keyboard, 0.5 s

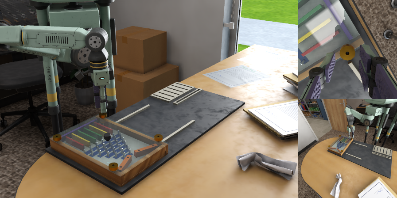R -177 564 1182, 1 100 0, -30 0 95, 38. Base. Camera 668, -1 42 91, 100 1 0

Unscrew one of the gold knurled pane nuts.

> f25 e2
